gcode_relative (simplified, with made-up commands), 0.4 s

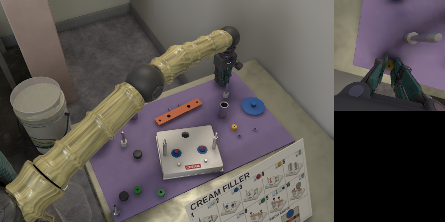R 1046 -310 33, 0 -1 -100, -90 44 0, 19. Base. Camera 27 -761 1132, 51 38 -77, 59 -81 0

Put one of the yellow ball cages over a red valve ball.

G91 G1 X-8.0 Y-3.6 Z25.0 A0.3 B-0.4 C1.0 S0.0
